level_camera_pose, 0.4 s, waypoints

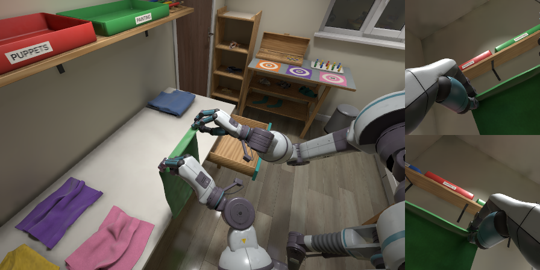R -2 489 577, -87 41 26, -38 -91 18, 0, tips 20 50 153, 30 65 156, 6 63 154. L -93 491 377, -78 41 47, 38 91 -16, 0, tips 22 -46 154, 30 -63 155, 5 -59 153. Base. Camera 1649, 3 68 73, 100 -4 0
R500622394413541526462409518000t500500500i500500500m500500500 L477623344422541547538591484000t500500500i500500500m500500500 B500500500

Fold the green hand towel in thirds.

R488630399416547525457412520000t506536483i498473487m501489494 L466631349425548546544588481000t505459481i498527487m501510494
